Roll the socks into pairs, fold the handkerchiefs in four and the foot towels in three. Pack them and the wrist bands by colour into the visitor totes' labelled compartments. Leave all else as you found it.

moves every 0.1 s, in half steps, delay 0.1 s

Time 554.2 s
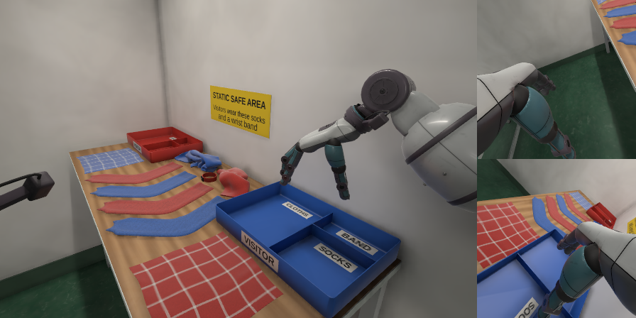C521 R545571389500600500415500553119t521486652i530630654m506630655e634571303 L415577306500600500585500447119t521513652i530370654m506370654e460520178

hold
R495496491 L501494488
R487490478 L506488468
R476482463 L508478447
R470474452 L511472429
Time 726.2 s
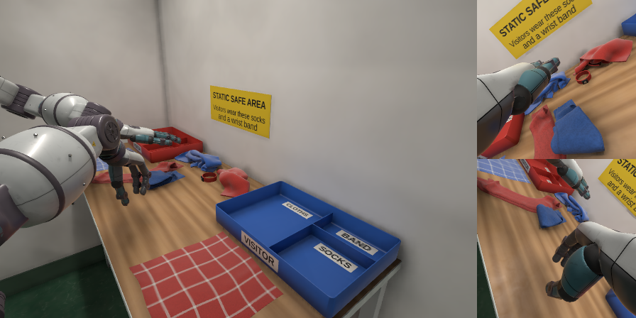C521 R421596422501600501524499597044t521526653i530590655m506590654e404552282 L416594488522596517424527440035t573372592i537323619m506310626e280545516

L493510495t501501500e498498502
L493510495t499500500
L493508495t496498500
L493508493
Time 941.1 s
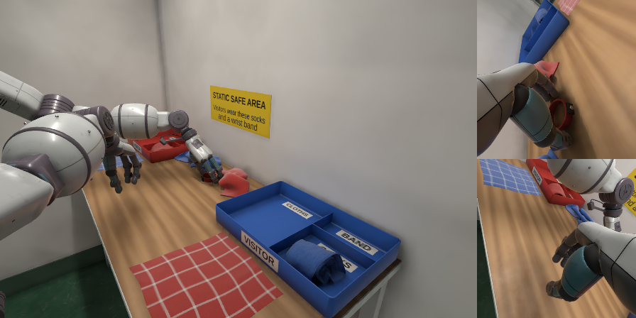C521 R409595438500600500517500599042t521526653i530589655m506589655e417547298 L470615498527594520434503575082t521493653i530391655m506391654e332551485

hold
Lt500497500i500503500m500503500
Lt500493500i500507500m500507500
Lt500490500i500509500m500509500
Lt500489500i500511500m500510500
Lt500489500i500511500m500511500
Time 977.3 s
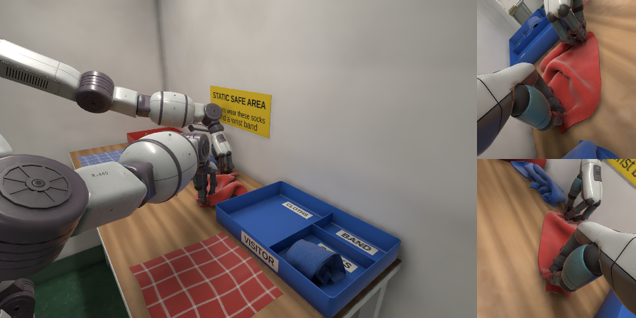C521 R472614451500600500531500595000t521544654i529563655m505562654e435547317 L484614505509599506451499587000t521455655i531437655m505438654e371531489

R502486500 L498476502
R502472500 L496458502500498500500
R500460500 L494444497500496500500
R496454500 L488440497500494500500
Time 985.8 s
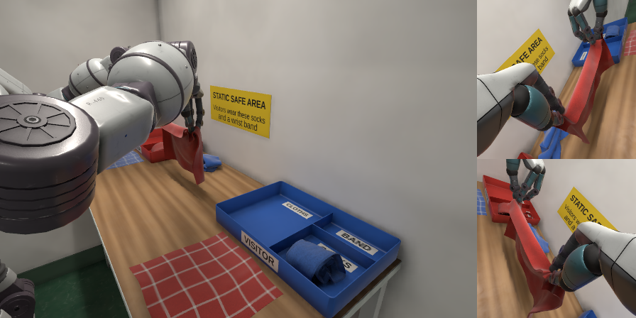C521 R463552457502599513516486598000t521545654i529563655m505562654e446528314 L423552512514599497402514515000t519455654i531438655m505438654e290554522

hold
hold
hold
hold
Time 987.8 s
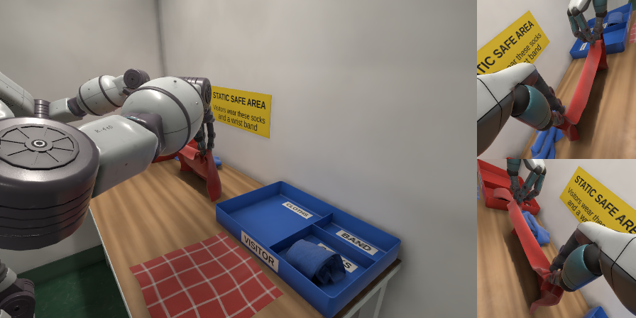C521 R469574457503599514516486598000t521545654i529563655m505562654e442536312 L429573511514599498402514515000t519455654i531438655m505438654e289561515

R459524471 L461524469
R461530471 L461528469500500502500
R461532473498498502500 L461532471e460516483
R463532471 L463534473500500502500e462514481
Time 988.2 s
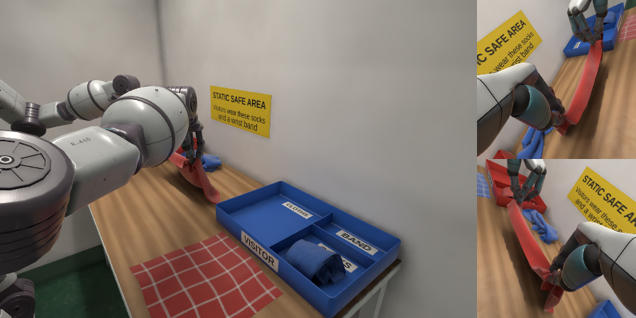C521 R461579451503599514516486598000t521545654i529563655m505562654e438537305 L421579505513599499402513515000t519455654i531438655m505438654e280564513

R463534473498500502500 L463534471500500504500e462512483
R463534473 L463534473
R463536473496500500500 L463534471
R463534473 L463534473500500504500
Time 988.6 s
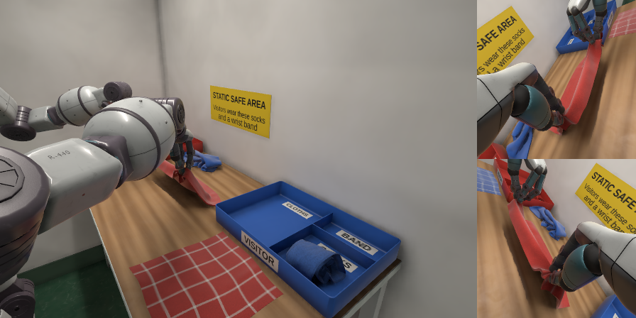C521 R453586445502599513516487598000t521545654i529563655m505562654e434538299 L413586500512599498402512515000t519455654i531438655m505438654e272566509

R463532475496500502500 L463534473
R463534473 L465536474500500504500
R465534474496500502500 L465536472500500504500
R465536474 L465534474502500504500
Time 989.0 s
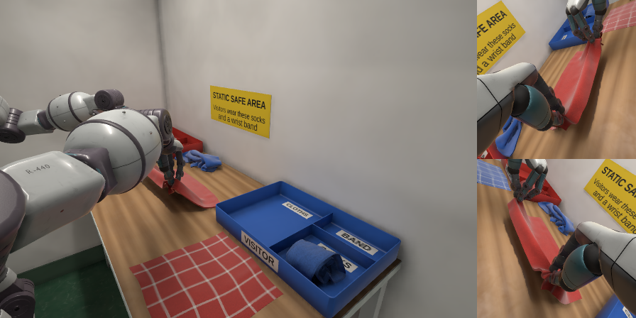C521 R445593440502599510516490598000t521545654i529563655m505562654e431540294 L406593494509600498402510515000t519455654i531438655m505438654e264568507

R465536476496498502500 L465534474501500506500
R463536473494498501500 L465536474
R465534474494500501500 L465534474502502504500
R463536475494500501500 L463536473501502506500
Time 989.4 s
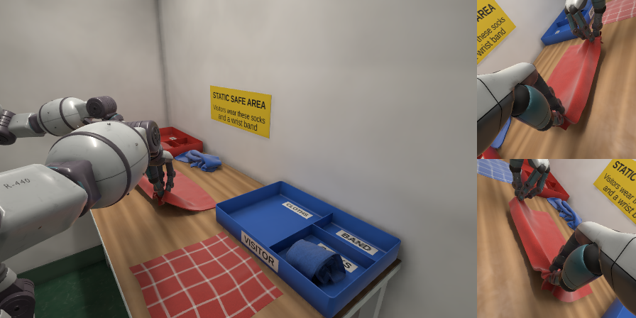C521 R438601434501600507515493599000t521545654i529563655m505562654e427541291 L398600489506600499401506515000t519455654i531438655m505438654e257568504

R465534476494500499500 L465534474501500506500
R465534476494500499500 L467534472499500506500
R467532476494500501500 L469532474499500506500
R470528478 L472526479
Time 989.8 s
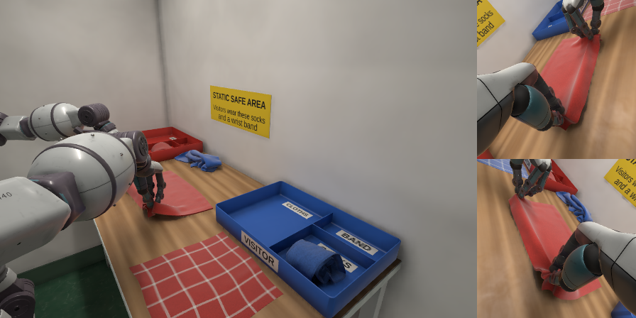C521 R430608429501600503515497599000t521545654i529563655m505562654e424543288 L391608483502600500401502516000t519455654i531438655m505438654e252569501

R478520483496500502500 L478522485502500504500
R485516488 L483516488
R493508495
hold
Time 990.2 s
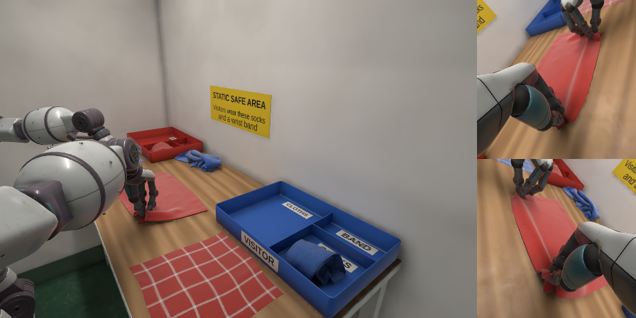C521 R426612426500600501515499599000t521545654i529563655m505562654e422544286 L386612480500600500401500515000t519455654i531438655m505438654e249569499

hold
hold
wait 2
L498500500
R498498498 L498498500
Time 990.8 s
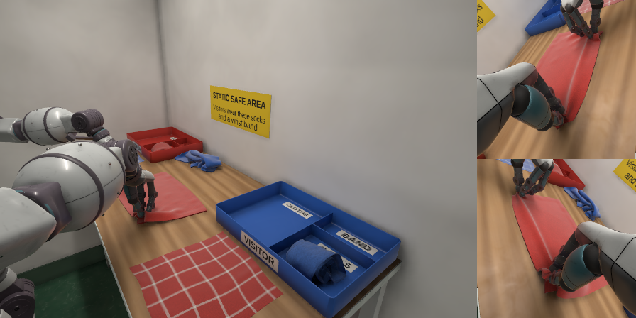C521 R426612426500600501515499599000t521545654i529563655m505562654e422544286 L386612480500600500401500516000t519455654i531438655m505438654e249569499

L498498500
hold
hold
hold
R500502500500494500500 L500504500
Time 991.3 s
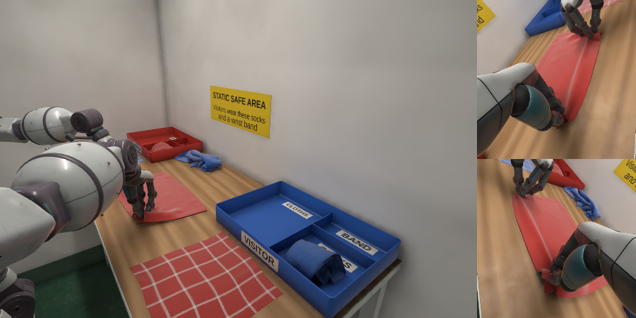C521 R426612426500600501515499599000t521545654i529563655m505562654e422544286 L386611480500600500401500516000t519455654i531438655m505438654e248569499

R500504500500486500500 L500510500
R502506500500484500500 L500512500
R502506500500484500500 L500510500
L500510500
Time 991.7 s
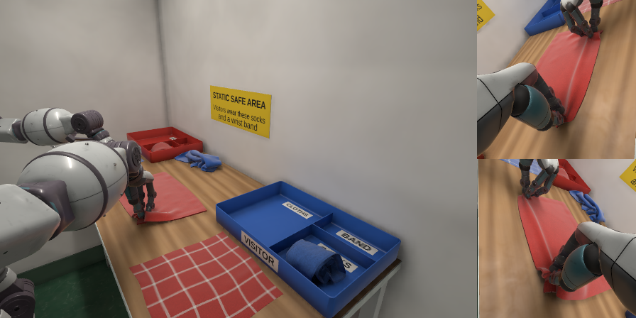C521 R426613426500600500505500600000t521545654i529563655m505561654e424542287 L386613480500600500401500515000t519455654i531438655m505438655e248569499

hold
hold
hold
hold
R500502498500498500500t503528489i500483493m501496497 L498502502t505469488i498517493m502506496
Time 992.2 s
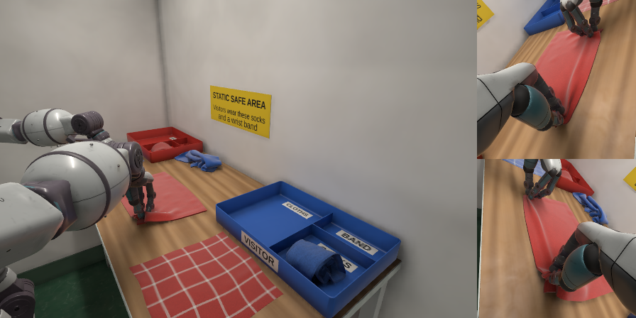C521 R426613426500600501504499600000t521545654i529563655m505561654e425541287 L386614480500600500401500515000t519455654i531438655m505438655e248569499

R501502494t501504497i501505500m501514501 L496502502t503491495i499497499m501491499
R501500492498496500500t500480500i501526501m501533503 L496502502t501515499i499478501m501475502
R501500494t500470500i500530500m501528501 L496500502t501523500i499474501m500479501
R501500494t500471501i499525499 L496500502t501525500i498477499m501481499
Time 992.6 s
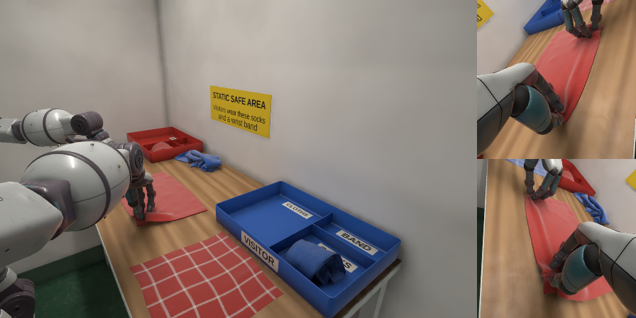C521 R426613425501600500502500600037t521529654i530585656m506589656e425540286 L385614480500600500401500515026t521466653i531420656m506418655e247569499

R501502492500498502500t500486499i500515498m500511498 L496500500t500511500i499487499m501484498
R501500492500496502500t500497499i500507499 L496500500t500502500i500495499m500490499
R501500494500496500500i500503500 Lt500499500m500498501
R499502494m500501500 L496500500m499503501e497504494
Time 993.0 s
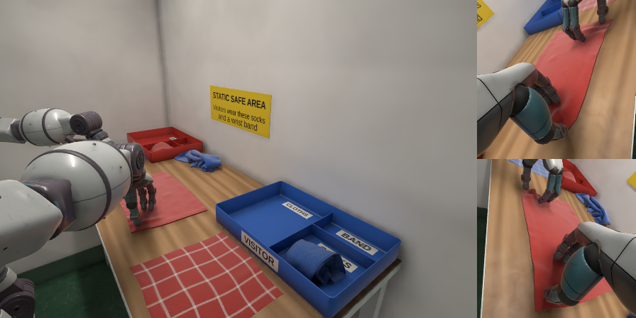C521 R426613423500600500500500600062t521517653i530599655m506599654e426539285 L384614480500600500401500515050t521476653i530408655m506405654e247568499

R501502494500498500500 L496500500m500504501
R501500494t500500501 L496500500m500502500
R501498494500496500500 L498500502
R499500494 L496502502
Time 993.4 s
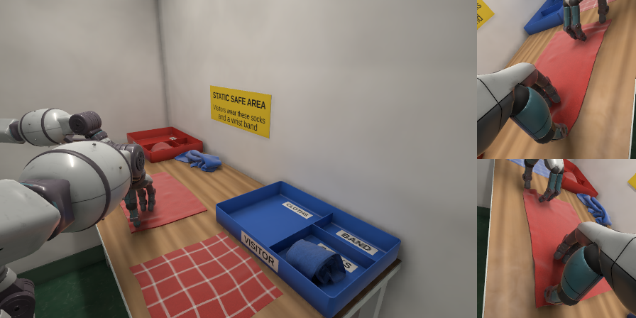C521 R426613422500600500498500600062t521516653i530599655m506599654e426538284 L384614480500600500401500516048t521476653i530408655m506408655e246569498

R501500494 L496502502
R501500492500498500500 L496500500
R501502492500496500500 L496500500
R501502492 L496500500
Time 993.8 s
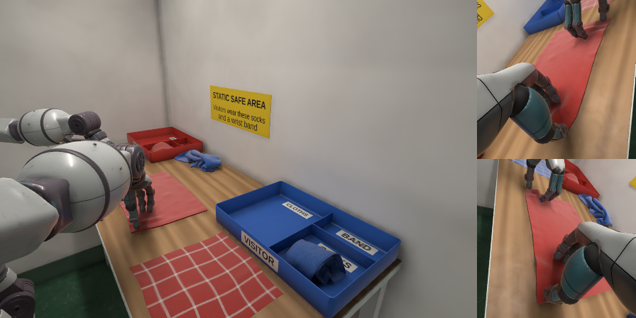C521 R426613420500600500496500600062t521517653i530599655m506599654e426536283 L383614480500600500401500516048t521476653i530408655m506408654e245568498

R501500494500498500500 L496500502
R501500494500498500500
R501500494500496500500 L496500502
R501500494
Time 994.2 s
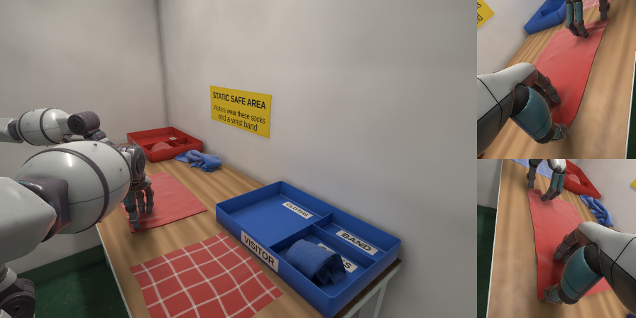C521 R426614419500600500494500600062t521517653i530599655m506599654e426535282 L382614480500600500401500516048t521476653i530408655m506408654e244568499

R501500494 L496502500
R498502496500498502500
hold
hold
